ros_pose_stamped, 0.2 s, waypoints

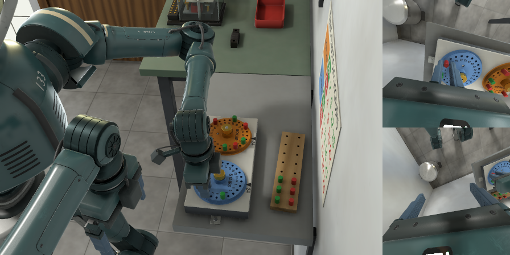R 344 -92 247, 0 0 -100, 0 100 0, 110. L 399 134 64, 6 1 -100, -19 98 0, 17. Base. Camera 653 -405 885, -31 62 -72, 93 36 -9
right_pose: {position: {x: 0.3439, y: -0.0919, z: 0.2469}, orientation: {x: 0.000, y: 1.000, z: 0.000, w: 0.000}}
right_gripper: {position: 0.1100}
left_pose: {position: {x: 0.3986, y: 0.1340, z: 0.0640}, orientation: {x: -0.095, y: 0.995, z: 0.004, w: 0.031}}
left_gripper: {position: 0.0169}
base: {forward: 0.0000, left: 0.0000, turn_left: 0.000}

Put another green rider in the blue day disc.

right_pose: {position: {x: 0.3437, y: -0.0922, z: 0.2470}, orientation: {x: 0.000, y: 1.000, z: 0.000, w: 0.000}}
left_pose: {position: {x: 0.4038, y: 0.1371, z: 0.0930}, orientation: {x: -0.096, y: 0.995, z: 0.004, w: 0.032}}
left_gripper: {position: 0.0199}
base: {forward: -0.0001, left: 0.0000, turn_left: 0.000}
